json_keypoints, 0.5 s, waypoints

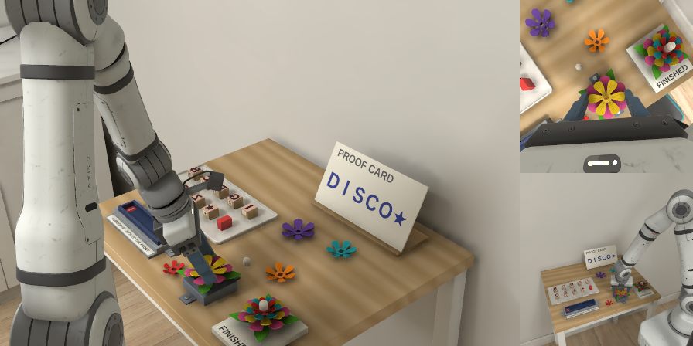R 388 149 56, 29 -23 -93, -59 -81 1, 67. Base. Camera -207 -665 810, 58 65 -50, 73 -68 -4
{"arm": {"points": [353.3, 175.9, 167.6, 414.2, 183.6, 55.8, 362.8, 113.7, 56.6]}, "base": [0.0, 0.0, 0.000]}

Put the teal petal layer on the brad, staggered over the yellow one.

{"arm": {"points": [353.4, 176.0, 173.9, 413.7, 182.9, 62.1, 363.5, 114.6, 62.9]}, "base": [0.2, 0.0, 0.000]}
